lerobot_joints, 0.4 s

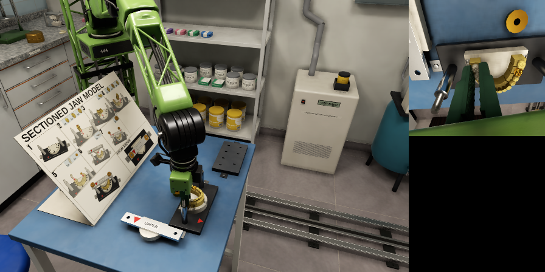R joints 11 71 55 0 54 123, 1109 -206 903, 0 0 -100, -71 70 0, 9. Torso joints 816. Base. Camera 1589 -490 1513, -67 48 -57, 59 81 -1
{"j1.pos": 11.1, "j2.pos": 71.1, "j3.pos": 54.6, "j4.pos": 0.1, "j5.pos": 54.3, "j6.pos": 123.2, "grip.pos": 9, "t1.pos": 815.6, "forward.pos": 0.0, "left.pos": 0.0, "turn_left.pos": 0.0}

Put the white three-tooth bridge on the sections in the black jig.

{"j1.pos": 11.1, "j2.pos": 71.2, "j3.pos": 54.5, "j4.pos": 0.1, "j5.pos": 54.2, "j6.pos": 123.2, "grip.pos": 0, "t1.pos": 815.6, "forward.pos": 0.0, "left.pos": 0.0, "turn_left.pos": 0.0}
